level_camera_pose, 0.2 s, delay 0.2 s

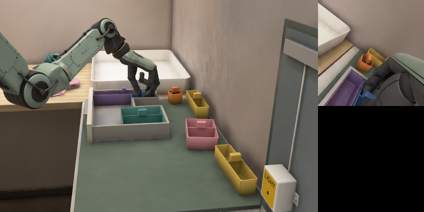R -50 449 1284, 5 100 2, 99 -5 16, 8, tips 20 42 148, 30 69 150, 8 69 150, -13 51 67. Base. Camera 528, 0 37 93, 100 -1 0
R487612571505600502599495516008t500500500i500500500m500500500r500500500 B500500500

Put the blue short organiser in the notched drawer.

R487612571505600502599495516015t500497500i500504500m500504500r500499501
